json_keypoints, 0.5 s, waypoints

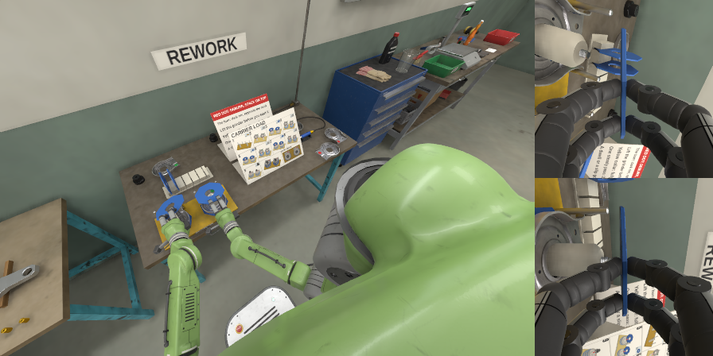R 564 -88 143, 99 -1 -12, 12 0 99, 0, tips 18 -6 146, 18 8 146, -18 7 146, -18 -7 146. L 575 80 190, 94 0 -35, 34 21 92, 0, tips 18 6 146, 18 -8 146, -18 -7 146, -18 7 146. Base. Camera 93 -43 857, 49 -35 -80, -57 -82 0
{"right": {"points": [445.0, -87.3, 157.3, 562.9, -88.1, 133.0, 565.3, -88.2, 152.8], "thumb": [18.4, -6.1, 146.1], "index": [18.4, 7.8, 146.3], "middle": [-18.4, 7.3, 145.8], "ring": [-18.4, -6.7, 145.6]}, "left": {"points": [463.0, 79.9, 232.5, 578.7, 82.3, 199.4, 571.8, 78.1, 181.1], "thumb": [18.5, 6.3, 146.0], "index": [18.4, -7.7, 146.2], "middle": [-18.4, -7.4, 146.0], "ring": [-18.4, 6.5, 146.2]}, "base": [0.0, 0.0, 0.000]}

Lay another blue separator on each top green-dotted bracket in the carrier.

{"right": {"points": [444.7, -87.7, 157.9, 562.6, -88.6, 133.1, 565.1, -88.7, 153.6], "thumb": [18.4, 11.8, 136.5], "index": [18.4, -18.2, 131.6], "middle": [-18.4, -16.5, 132.4], "ring": [-18.4, 16.9, 132.2]}, "left": {"points": [445.8, 105.2, 158.6, 566.1, 104.2, 154.0, 563.7, 104.2, 134.2], "thumb": [18.4, -9.7, 137.3], "index": [18.4, 17.0, 132.4], "middle": [-18.4, 16.4, 132.4], "ring": [-18.4, -17.4, 132.5]}, "base": [-0.1, 0.0, 0.000]}
